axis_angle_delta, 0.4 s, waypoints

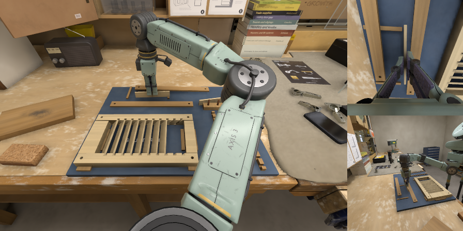R 770 93 70, 0 1 -100, -100 -5 0, 5. Base. Head 0 44. Camera 238 0 434, 72 0 -69, 0 -100 0

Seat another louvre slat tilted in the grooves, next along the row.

position: -2.1 -1.3 1.7; rotation: -0.02 0.01 1.00 17.3; gripper: 0.0
head: 0.1 0.0
